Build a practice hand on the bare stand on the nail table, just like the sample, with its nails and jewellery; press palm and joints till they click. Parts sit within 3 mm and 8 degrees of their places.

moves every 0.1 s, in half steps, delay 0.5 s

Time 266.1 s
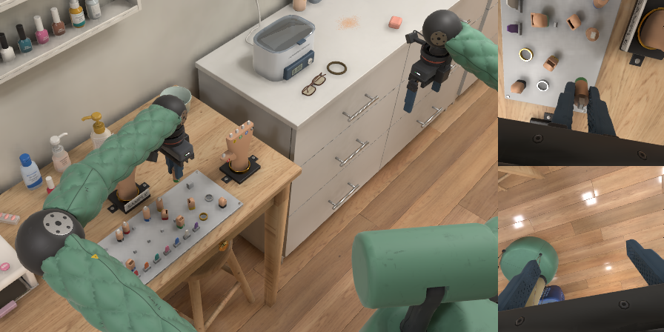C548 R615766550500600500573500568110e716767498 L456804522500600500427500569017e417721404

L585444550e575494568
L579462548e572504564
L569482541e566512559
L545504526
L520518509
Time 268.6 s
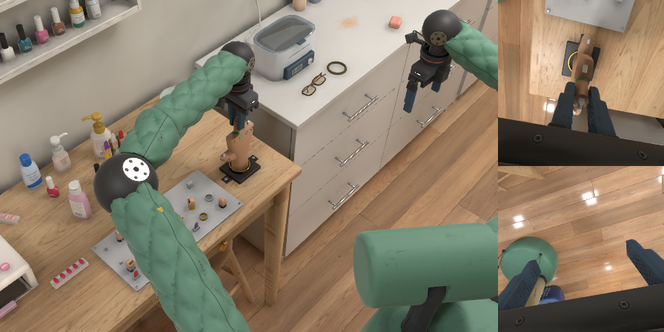C548 R615767550500600500573500568110e715767498 L495787547500600499428501570017e446716431

L499496497
L499486497e513504510
L499468497e516496509
L491448490501500498507e507488499
L473434477e495480487
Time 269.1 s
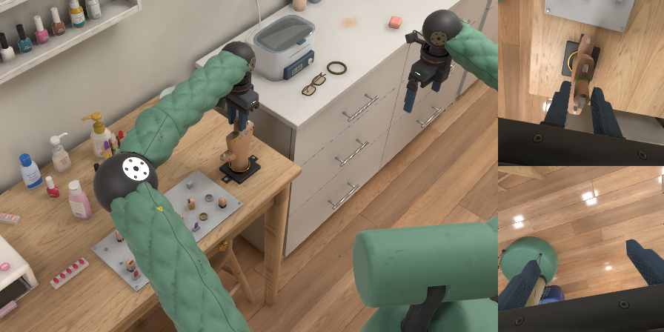C548 R615766550500600500573500568110e715767498 L495787547499600500428500570027e446715431

L451450461500500500500
L434492447
L425532441
L422548440e441526459
L425552441500502500500e446524459
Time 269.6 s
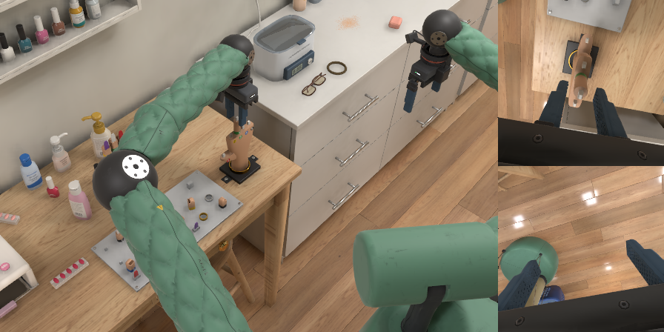C548 R615766550500600500573500568110e715767498 L494780546500600500428500570034e446712429

L429552443e450526460
L427552442e448532460
L427552442e452532459
L423554440500502500500e451536457
L427552442e455536458
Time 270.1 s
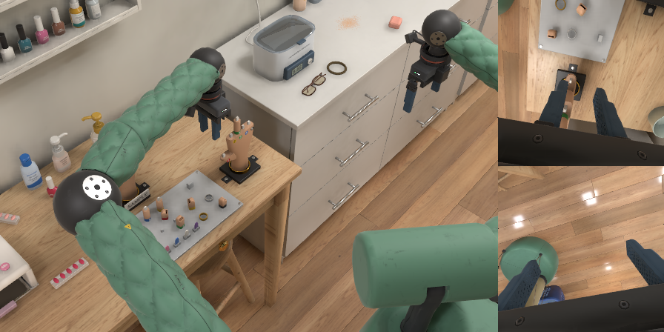C548 R615766550500600500573500568110e715767498 L474785532500600500429500570034e429712413

L427552442e458534457
L427552442e460534456
L432550446500502500500e465534461
L438544451e470532465
L450534460e478528475
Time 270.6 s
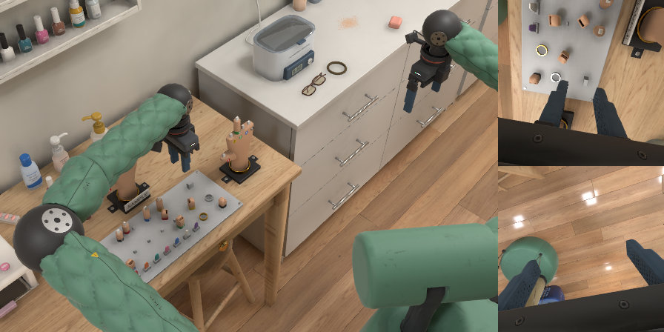C548 R615766550500600500573500568110e715767498 L457798518500600500429500571034e417716402

L464524471e485524485
L481512483e493518497
L492502492e499508506
hold
hold
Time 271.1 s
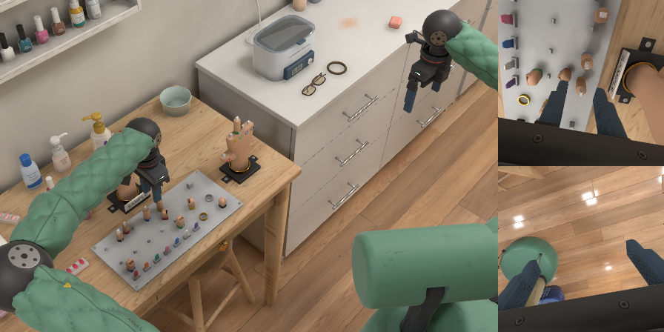C548 R615766550500600500573500568110e716767498 L438812504500600500430500572034e405724385

hold
L502510496500498500497
L502524496500496500500
L501538498500492500500
L501542498500492500500
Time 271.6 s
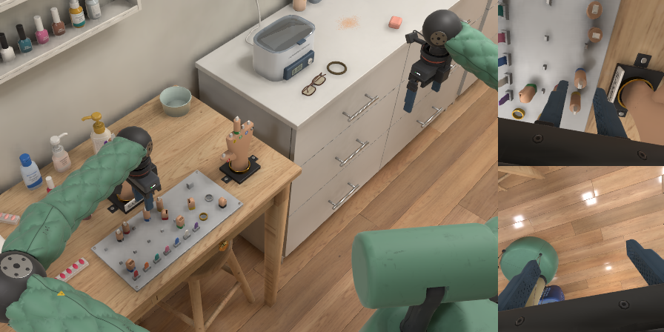C548 R615766550500600500573500568110e716767498 L435814502500600500430500572034e404725383

L501536498500494500500
L500522496500496500500
L500508496e505506513
L500502496
hold
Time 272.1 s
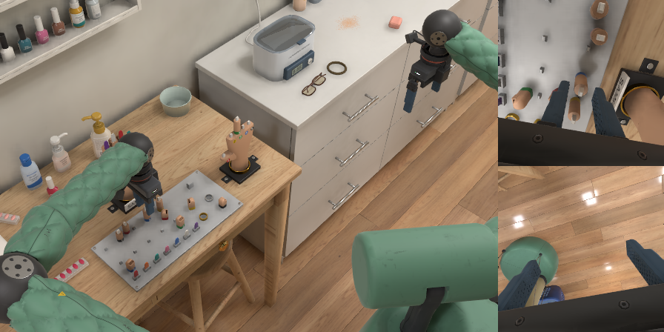C548 R615766550500600500573500568110e716767498 L435822502500600500427500568031e403729385

hold
L498496499501500498469
hold
L501498498
hold
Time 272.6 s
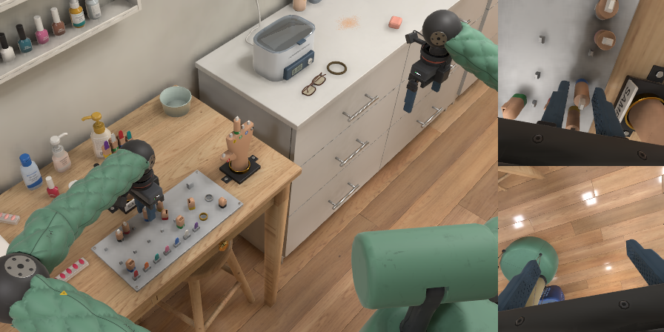C548 R615766550500600500573500568110e716767498 L435825502500600500426500567031e403730386

hold
hold
hold
hold
L501478498
L503454499
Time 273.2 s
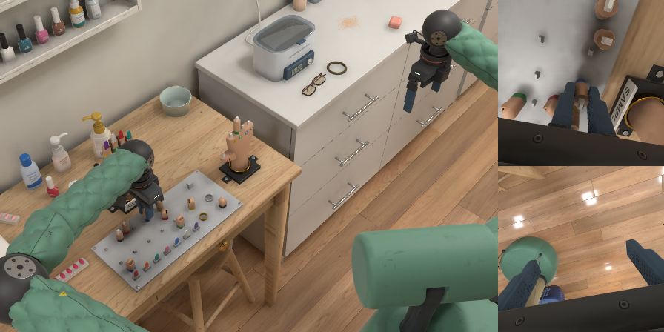C548 R615766550500600500573500568110e716767498 L435825502501600500426500567017e403730386

L514426508502500501500
L529410519e525460524
L546410533
L558416543
L566426549
L570428550500502500500e548476565
L570430550e552476566
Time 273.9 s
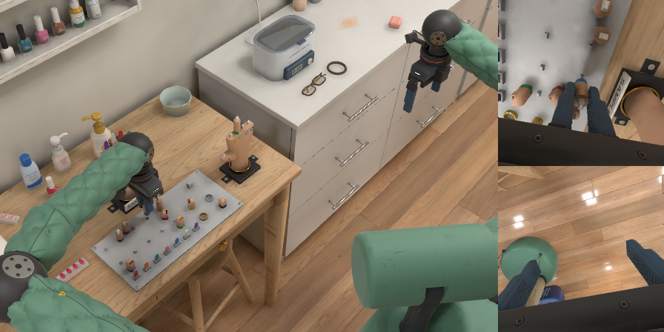C548 R615766550500600500573500568110e716767498 L436817503500600500426500567017e404727385

L572428551e555476568
L570430550e556480566
L571430553501502498500e562482568
L567432551
L572428551500502500500
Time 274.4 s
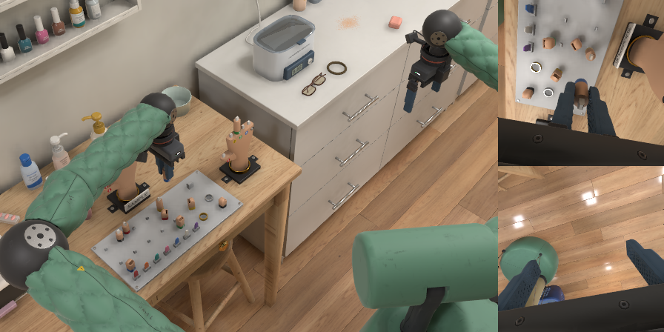C548 R615766550500600500573500568110e715767498 L454795516500600500426500567017e416715398

L572428551
L570430550e574486565
L570430550e579486565
L572436551e582492567
L573460554500502500500e583508569
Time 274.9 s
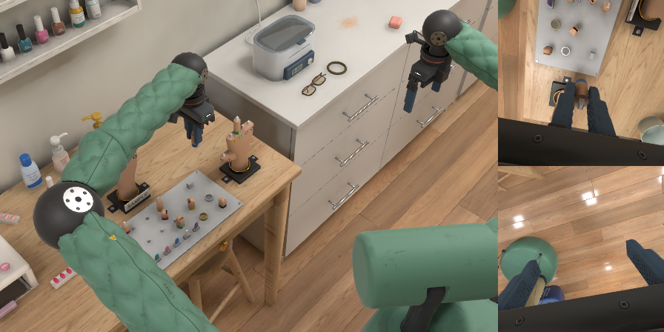C548 R615766550500600500573500568110e715767498 L470779529501600500427501568017e427709409

L571488553e581522570
L546540533e547538553
L519582512503500499500e511550535
L501596498e492552523
L498586495
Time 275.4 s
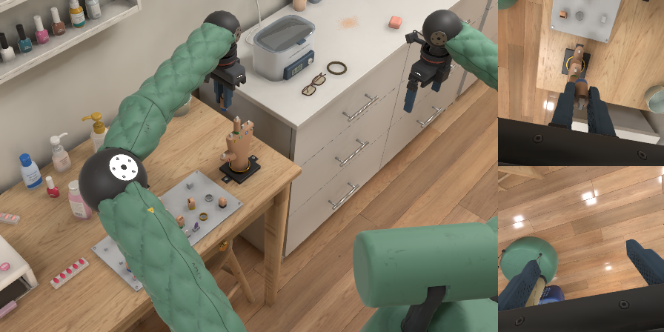C548 R615766550500600500573500568110e715767498 L489761543500600500427500568017e445703423

L500560496
L503538497
L503516499
hold
hold
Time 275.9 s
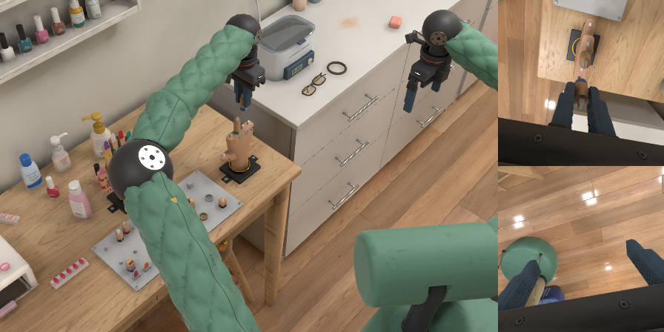C548 R615766550500600500573500568110e715767499 L499773551501600500428501569017e452710432

hold
hold
L500496496
hold
hold
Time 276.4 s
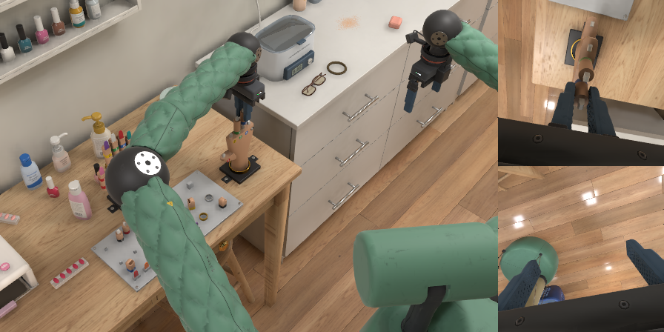C548 R615766550500600500573500568110e715767498 L499783552501600500428501569017e451714434

L500496496
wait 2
L499502497
L499508497
L499516497
L499518497
L499520497
L500520496e511518516
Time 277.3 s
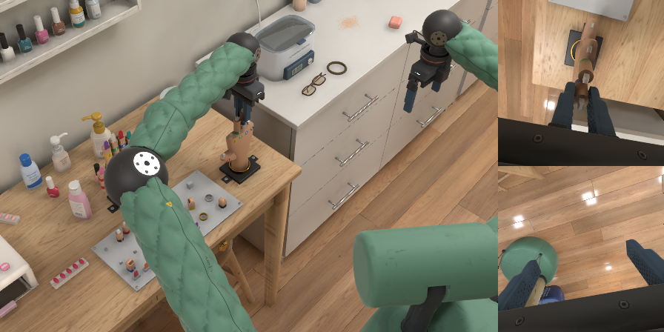C548 R615766550500600500573500568110e715767499 L499783551501600500428501569017e450715434

L500518496
hold
L501502498
L501496498
hold
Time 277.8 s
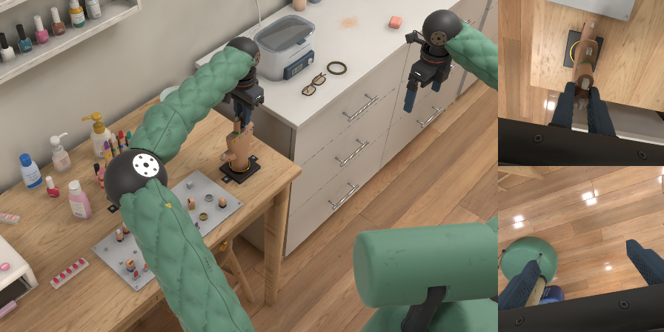C548 R615766550500600500573500568110e715767499 L499787551501600500428501569017e450716434

hold
L500494496502500501510
hold
L499494497500500500500
L499496497
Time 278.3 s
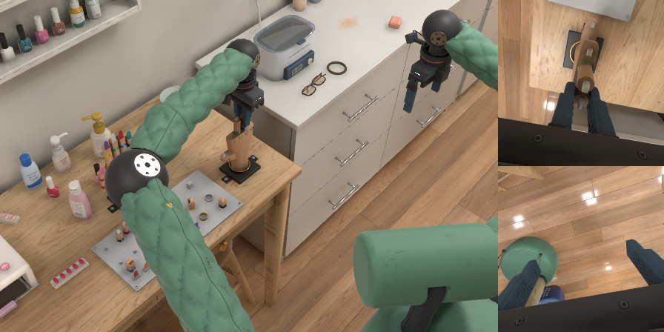C548 R615766550500600500573500568110e715767499 L499788551501600500428501569017e450716434

L501494498
L502480496
L500458496
L496428494e517480501
L488412488500500500507e513472495
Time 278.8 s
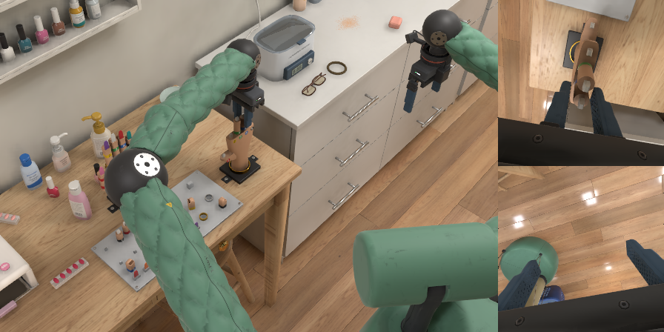C548 R615766550500600500573500568110e715767499 L499788551500600500428500569027e450716434

L464430467e487476479
L439472445500502500500e455492463
L423508436e439508456
L420532434e437516455
L425546437e440522456
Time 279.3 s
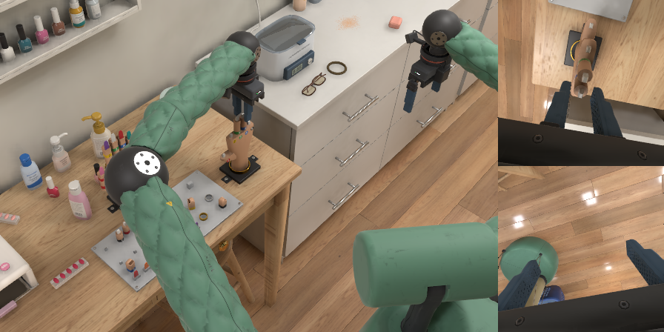C548 R615766550500600500573500568110e715767499 L499780551500600500428501569027e451713433

L429544438e442524457
L428544436e443526455
L428544436500502500500e446526454
L426544435e448528453
L424546434e449528452
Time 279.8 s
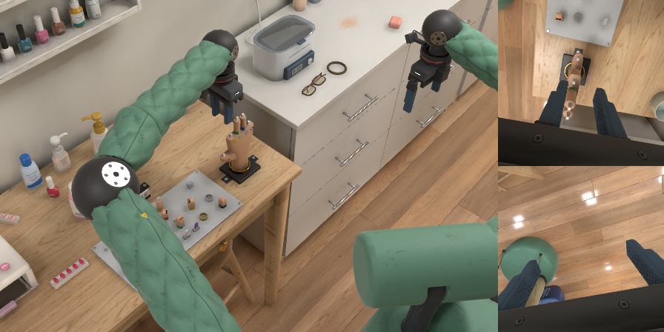C548 R615766550500600500573500568110e715767499 L483775538500600500428500570034e438708420

L425546437e453530453
L427546437e455530452
L428546436e458530451
L426546435500502500500e459532449
L426544435e462530448
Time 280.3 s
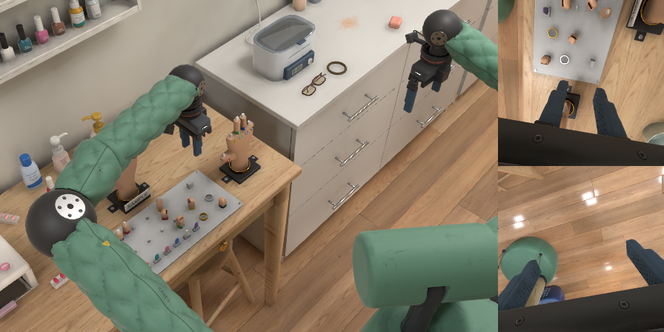C548 R615766550500600500573500568110e715767498 L462789521500600500429500571034e418713401

L425546437
L427544437
L425548437
L433542443e474530456
L443534451e481520463
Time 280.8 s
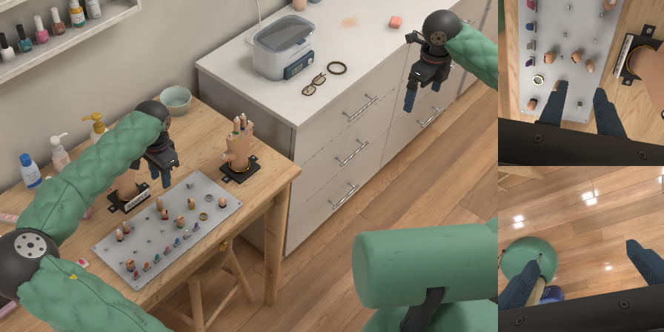C548 R615766550500600500573500568110e716767498 L445801506500600500429500571034e408718387

L461522463
L474514475499502502500
L488506488
L496500494500500500500
hold
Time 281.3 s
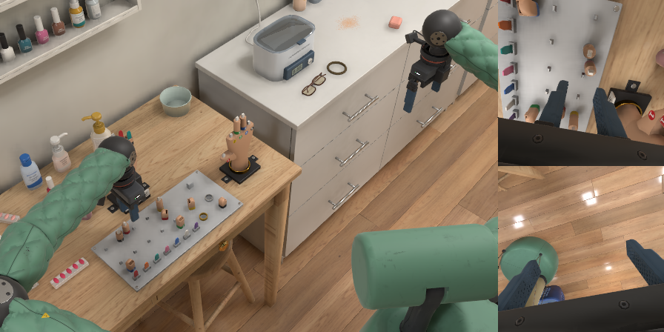C548 R615766550500600500573500568110e716767498 L425813490500600500430500571034e399725370

hold
L501510498500498500497
L501526498
L499540497500496500500
L499542497
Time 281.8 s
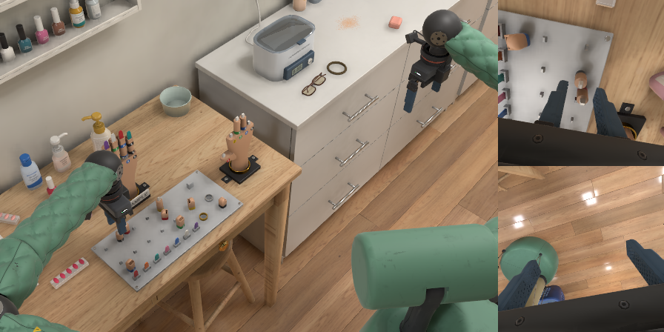C548 R615766550500600500573500568110e716767498 L419817485500600500430500572034e396727365

L499534497500496500500e501518518
L502522496e502512516
L501508498e503508514
L501502498
hold
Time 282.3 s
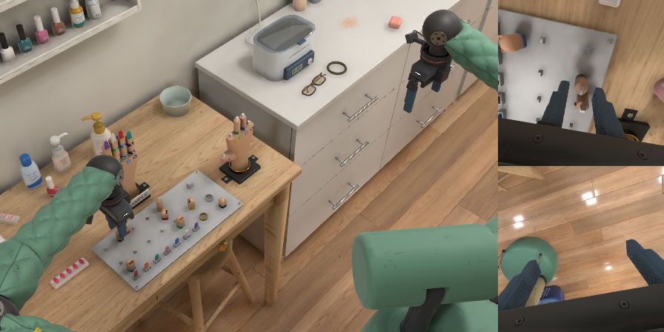C548 R615766550500600500573500568110e716767498 L419824485500600500429500570031e396731366

L501498498502500501469
hold
hold
hold
hold
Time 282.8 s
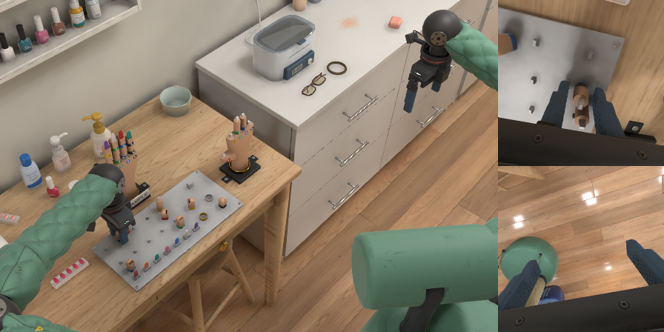C548 R615766550500600500573500568110e716767498 L419828485500600499428500569031e396732367

hold
hold
hold
L499476497
L499452497
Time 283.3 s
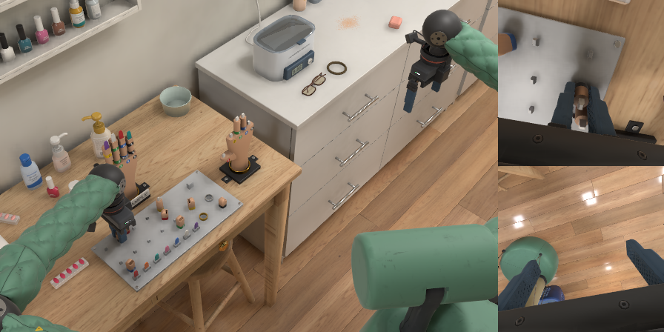C548 R615766550500600500573500568110e716767498 L419828485500600500428500569017e396732367

L501420498e507470499
L502400496e511460496
L504388500e513456499
L510390507e516460509
L531400524e523462532
L551416542e531466555
L569438556e535472574
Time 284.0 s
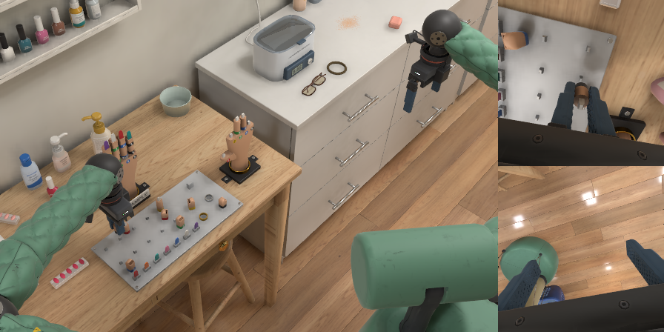C548 R615766550500600500573500568110e716767498 L419817485500600500428499569017e396728365

L579450563e539478585
L583462565e543482586
L582464567e547486588
L582464567e548490589
L582464567e553492589
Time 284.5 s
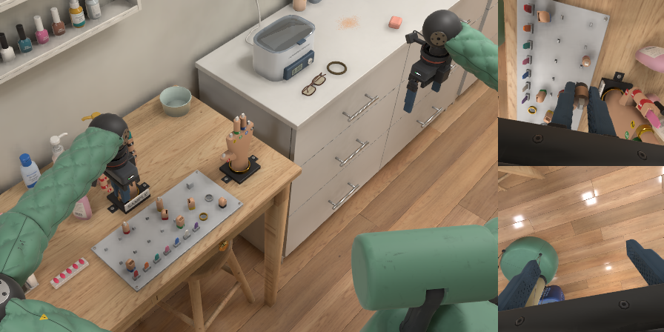C548 R615766550500600500573500568110e716767498 L427792492500600500428500569017e401716368

L583466565e556492588
L583464565e560494587
L584464567e564496587
L584466567e569498587
L584466567e572500586
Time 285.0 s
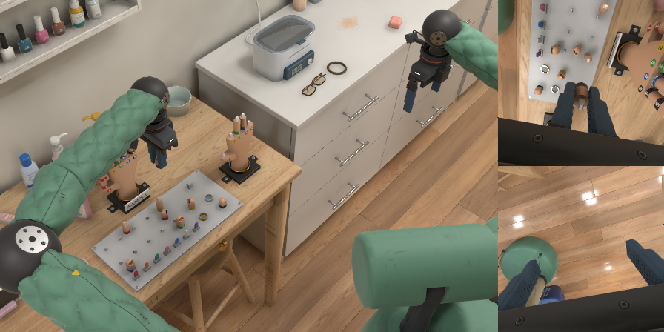C548 R615766550500600500573500568110e715767498 L451781512500600500428500569017e415709391

L580464566e573504582
L582464567e581506584
L583466565e586508583
L585472565e588514582
L582484567e591522581
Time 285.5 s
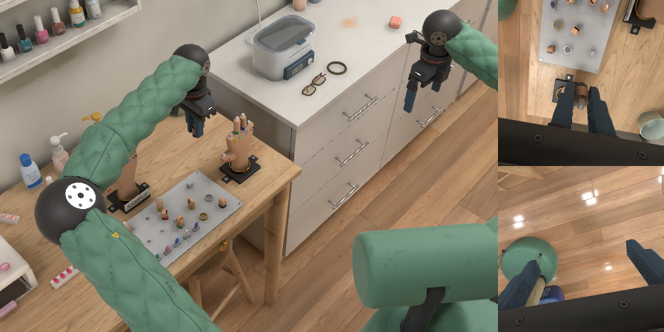C548 R615766550500600500573500568110e715767498 L471774529500600500428500569017e428706407

L571520557e577536573
L555554544e557550564
L528578521e528554545
L507580505e509552530
L499562497e502542520
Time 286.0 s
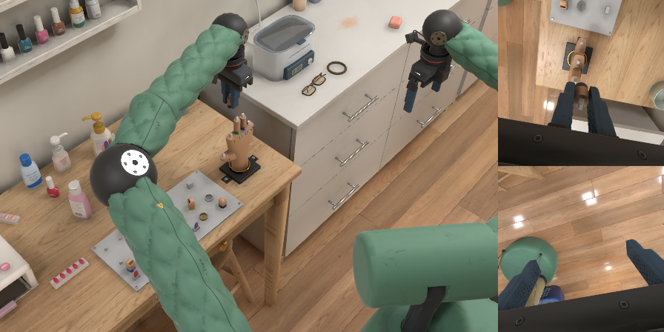C548 R615766550500600500573500568110e715767498 L495766549500600500428500569017e451705429

L500538496
L502516495
hold
L501498498
hold
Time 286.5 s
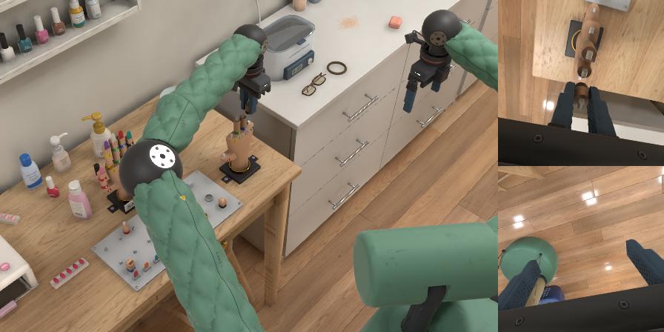C548 R615766550500600500573500568110e715767499 L503784556500600500428500569017e456714437

hold
hold
L499502497
L499508497
L499514497
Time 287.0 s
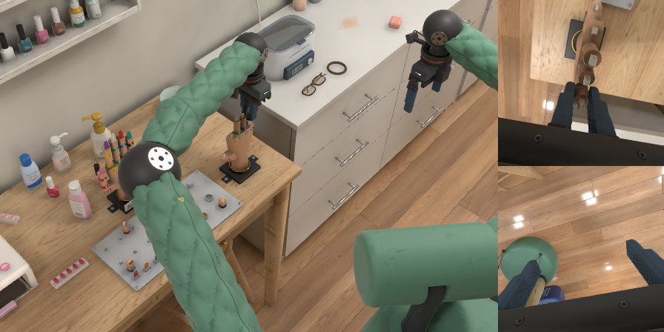C548 R615766550500600500573500568110e715767498 L503786556500600500428500569017e456715438

L499518497
L500520496
L499522497
L499518497
hold
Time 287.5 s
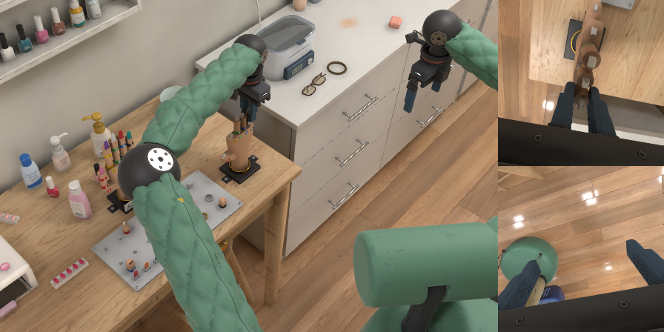C548 R615766550500600500573500568110e715767499 L503788556500600500428500569017e456717438

L499500497
L499496497
L499494497
hold
hold
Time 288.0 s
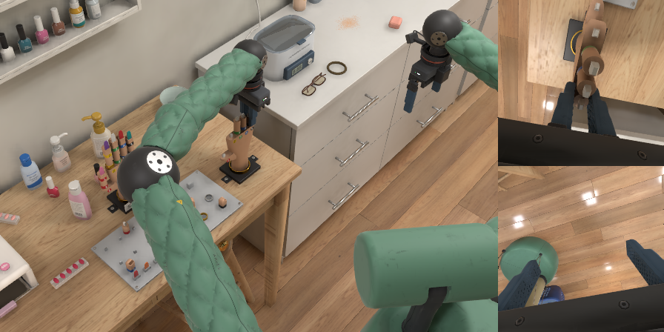C548 R615766550500600500573500568110e715767499 L503791555500600500428500569017e455719438

L499494497502500501510
hold
L499494497500500500500
hold
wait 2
L501486498
